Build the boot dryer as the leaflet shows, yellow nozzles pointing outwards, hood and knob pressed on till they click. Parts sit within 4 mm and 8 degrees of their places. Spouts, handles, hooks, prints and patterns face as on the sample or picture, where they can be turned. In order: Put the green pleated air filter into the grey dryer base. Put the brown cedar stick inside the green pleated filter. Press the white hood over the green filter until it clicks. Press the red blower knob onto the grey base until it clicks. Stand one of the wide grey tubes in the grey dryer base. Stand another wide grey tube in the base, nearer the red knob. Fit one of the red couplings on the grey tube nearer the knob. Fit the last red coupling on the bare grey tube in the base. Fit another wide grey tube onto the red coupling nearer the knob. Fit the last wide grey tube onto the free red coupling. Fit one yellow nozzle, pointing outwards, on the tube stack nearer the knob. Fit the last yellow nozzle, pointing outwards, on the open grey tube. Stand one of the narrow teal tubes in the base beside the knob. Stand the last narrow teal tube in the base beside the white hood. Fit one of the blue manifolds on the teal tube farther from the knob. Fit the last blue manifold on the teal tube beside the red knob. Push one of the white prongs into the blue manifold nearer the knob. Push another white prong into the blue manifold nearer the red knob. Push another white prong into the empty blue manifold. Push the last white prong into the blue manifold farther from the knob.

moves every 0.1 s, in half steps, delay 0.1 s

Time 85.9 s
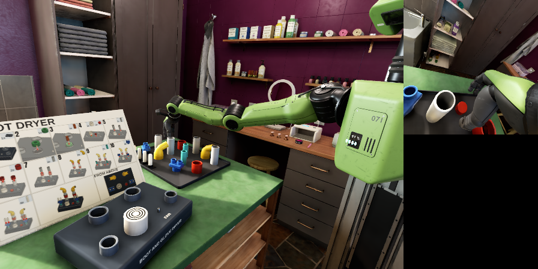C517 R466590524500600500470500595063t515508624i524586626m506586625r490540566e543545471

R498522499500498500500t500510500i500490500
R498532499t500504500i500495500m500495500
R498534499500496500500t500503500i500496500m500495500
R500528500t500499500i499499500m500499500
R501522498500498500500t500508499i499494499m500497499r500500499
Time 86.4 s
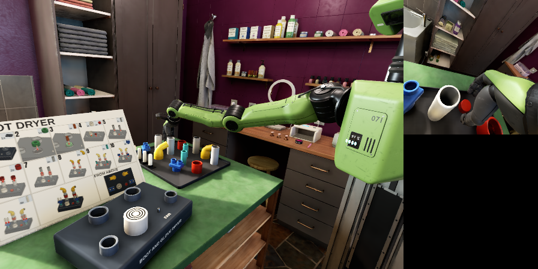C517 R466595524500600500468500595049t515515625i524578626m506580625r490540566e543546470

R501514498t500502500i500499500m500498500r500500501
Rt500508499i500496499m500495499r500500499
Rt500498500i500502500m500499500r500500501
hold
hold
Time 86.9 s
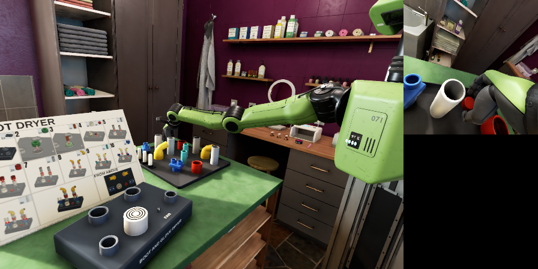C517 R466599523500600500467500595040t515520624i523574625m506576625r490540566e542547469

Rt500504500i500496500m500496500
R499500502500498500500
hold
R500498500t500503500i500496500m500496500
Rt500503500i500496500m500496500
